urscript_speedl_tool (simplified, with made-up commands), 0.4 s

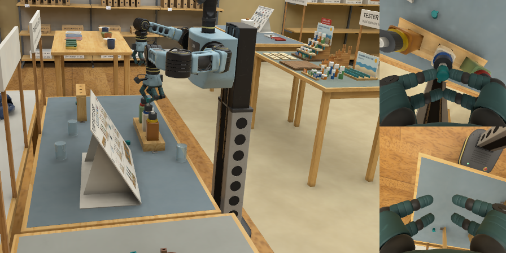R -238 529 2291, 0 100 0, 50 0 -86, 28, tips 19 -22 109, 19 22 109, -19 22 109, -19 -22 109. L -136 575 1784, 0 100 -1, -63 1 78, 13, tips 19 15 107, 19 -14 107, -19 -7 105, -19 7 105. Base. Camera 728, 2 35 94, 100 -5 0

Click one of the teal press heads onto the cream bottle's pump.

right: speedl(in_tool([-0.001, -0.001, 0.000, 0.00, 0.00, 0.00]), a=5)
right: rq_move(191)
right: set_thumb([0.000, 0.000, 0.000])
right: set_index([0.000, 0.000, 0.000])
right: set_middle([0.000, 0.000, 0.000])
right: set_ring([0.000, 0.000, 0.000])
left: speedl(in_tool([0.000, 0.000, -0.005, 0.00, 0.00, 0.00]), a=5)
left: rq_move(210)
left: set_thumb([0.000, 0.024, 0.002])
left: set_index([0.000, -0.030, 0.006])
left: set_middle([0.000, -0.013, 0.001])
left: set_ring([0.000, 0.013, 0.002])
set_base([0.000, 0.000, 0.000])
